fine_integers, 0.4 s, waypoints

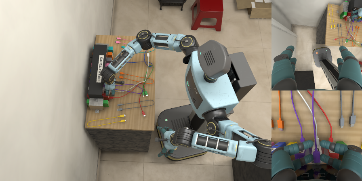R 540 -237 861, 0 1 -100, 27 96 1, 12, tips 19 -14 109, 19 14 109, -19 15 108, -19 -15 108. L 343 228 1154, 29 -21 -93, -21 -97 15, 112, tips 19 66 131, 19 -66 131, -19 -66 131, -19 66 131. Base. Camera 522 477 2435, -8 -39 -92, -97 22 -1
54005,-23686,86103,4230,31126,95,1240,1858,-1427,10916,1857,1432,10894,-1857,1471,10766,-1857,-1495,10753,34332,22821,115362,29049,-2760,4690,11170,1858,6610,13104,1857,-6607,13105,-1857,-6607,13105,-1857,6614,13101,0,0,0

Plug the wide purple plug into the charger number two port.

53979,-23657,85705,4223,31203,105,0,1858,-555,10862,1857,576,10889,-1857,1573,10888,-1857,-1708,10912,34411,22779,115358,29057,-2761,4670,11170,1858,6610,13104,1857,-6607,13105,-1857,-6607,13105,-1857,6614,13101,5,1,2
